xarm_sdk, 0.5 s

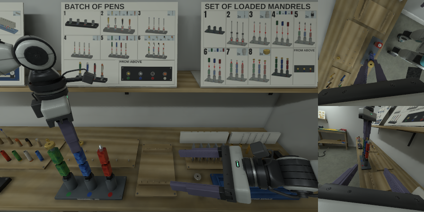R 423 -35 1000, 23 91 -34, 97 -25 0, 100. L 440 277 1053, 0 0 -100, -79 -61 0, 24. Base. Head 4 31. Camera 160 7 1367, 85 6 -52, 7 -100 0
right.set_servo_cartesian([422.6, -35.1, 999.7, -179.6, -70.2, 75.4])
right.set_gripper_position(662)
left.set_servo_cartesian([440.2, 277.3, 1053.1, -179.8, 0.2, -52.3])
left.set_gripper_position(157)
base.move(0.0, 0.0, 0.0)
head.move(4.1, 31.0)

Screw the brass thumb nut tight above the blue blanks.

right.set_servo_cartesian([422.3, -35.2, 999.9, -179.6, -70.2, 75.4])
left.set_servo_cartesian([440.6, 277.2, 1053.0, -180.0, 0.2, -118.2])
left.set_gripper_position(77)
